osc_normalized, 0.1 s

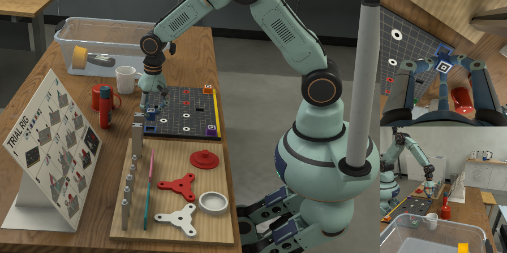R 483 -114 90, 0 1 -100, 100 0 0, 28, tips 0 -20 146, 20 11 146, -21 11 147. Base. Camera 416 1236 862, -5 -85 -52, -100 0 8

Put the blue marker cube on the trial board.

[0.003, -0.001, -0.056, 0.000, 0.000, 0.000, 0.81, 0.000, 0.000, 0.000, 0.000, 0.000, 0.000, 0.000, 0.000, 0.000, 0.000, 0.000, 0.000]
